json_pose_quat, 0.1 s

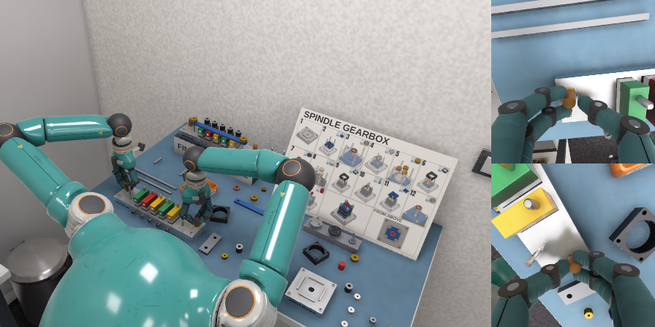R 366 112 55, 0 0 -100, 90 -43 0, 2, tips 0 -11 143, 12 8 146, -12 7 145. L 362 391 55, 0 0 -100, -15 -99 0, 9, tips 0 14 144, 12 -16 147, -12 -8 145. Base. Camera -378 -455 1014, 69 38 -62, 53 -85 7
{"right": {"position": [0.366, 0.112, 0.055], "rotation": [0.000, 0.846, 0.532, 0.002], "gripper": 0.002, "thumb": [0.000, -0.011, 0.143], "index": [0.012, 0.008, 0.146], "middle": [-0.012, 0.007, 0.145]}, "left": {"position": [0.362, 0.391, 0.055], "rotation": [0.001, 0.997, -0.074, 0.001], "gripper": 0.009, "thumb": [0.000, 0.014, 0.144], "index": [0.012, -0.016, 0.147], "middle": [-0.012, -0.008, 0.145]}, "base": [0.000, 0.000, 0.000]}

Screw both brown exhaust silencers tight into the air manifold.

{"right": {"position": [0.367, 0.113, 0.056], "rotation": [-0.001, 0.847, 0.532, 0.002], "gripper": 0.000, "thumb": [0.000, 0.009, 0.133], "index": [0.012, -0.009, 0.137], "middle": [-0.012, -0.008, 0.138]}, "left": {"position": [0.363, 0.391, 0.057], "rotation": [0.001, 0.997, -0.072, 0.001], "gripper": 0.010, "middle": [-0.012, -0.011, 0.145]}}
